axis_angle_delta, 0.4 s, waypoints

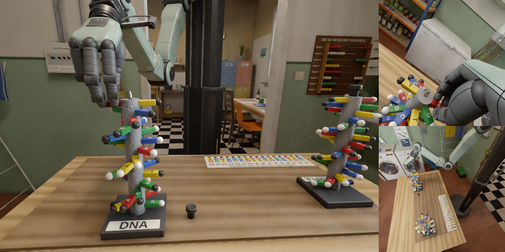R 590 390 295, 3 4 -100, 64 76 5, 9, tips 19 42 148, 31 70 150, 8 71 149, -13 51 68. Base. Camera 742 772 342, -68 -69 -26, -72 70 1

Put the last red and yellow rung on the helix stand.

position: 0.0 0.0 0.1; gripper: 1.2; thumb: 0.0 -0.1 0.0; index: 0.0 0.2 0.0; middle: 0.0 0.2 0.0; ring: 0.0 0.0 -0.1
base: 0.0 0.0 0.0
